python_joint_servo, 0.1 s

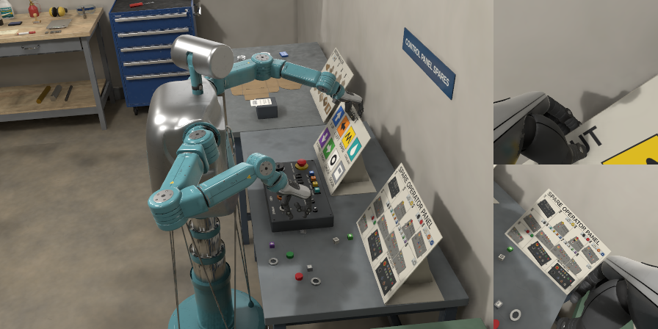R joints 103 113 -88 138 79 -66 28, 314 -421 318, 0 0 -100, 100 0 0, 14, tips 15 26 124, 15 67 125, 7 43 74. L joints 93 39 -99 71 55 -52 60, 671 301 249, 13 3 -99, -97 -21 -13, 0, tips 11 -41 123, 23 -54 124, 5 -55 126. Torso joints 416. Base. Camera 124 -1700 1304, 3 85 -53, 100 -7 -6
right.servo_j([1.789, 1.972, -1.532, 2.412, 1.383, -1.157, 0.480])
right.gripper.move(0.014)
right.move_thumb(0.015, 0.026, 0.124)
right.move_index(0.015, 0.067, 0.125)
right.move_middle(0.007, 0.043, 0.074)
left.servo_j([1.626, 0.683, -1.736, 1.242, 0.958, -0.915, 1.053])
left.gripper.move(0.000)
left.move_thumb(0.011, -0.041, 0.123)
left.move_index(0.023, -0.054, 0.124)
left.move_middle(0.005, -0.055, 0.126)
torso.move(0.416)
base.move(0.000, 0.000, 0.000)

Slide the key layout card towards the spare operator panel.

right.servo_j([1.790, 1.972, -1.532, 2.410, 1.385, -1.157, 0.479])
right.move_thumb(0.016, 0.026, 0.124)
right.move_index(0.015, 0.066, 0.125)
right.move_middle(0.006, 0.043, 0.074)
left.servo_j([1.615, 0.605, -1.720, 1.254, 0.910, -0.969, 1.134])
left.move_thumb(0.021, -0.070, 0.108)
left.move_index(0.021, -0.042, 0.119)
left.move_middle(0.005, -0.038, 0.115)
